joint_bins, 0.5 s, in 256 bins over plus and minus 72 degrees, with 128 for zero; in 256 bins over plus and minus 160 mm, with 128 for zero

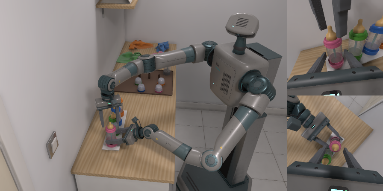R joints 88 3 -77 43 -101 97 130, 787 -49 164, 0 -1 -100, 100 -1 0, 72. L joints 47 19 -59 89 24 -39 27, 788 -49 58, 71 -56 -42, -61 -79 0, 76. Torso joints 738. Base. Camera 1009 1047 1111, -29 -77 -57, -94 35 1

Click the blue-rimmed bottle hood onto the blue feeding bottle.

130 160 128 180 140 135 148 143 124 133 130 138 126 125 130 152 128 128 128 128
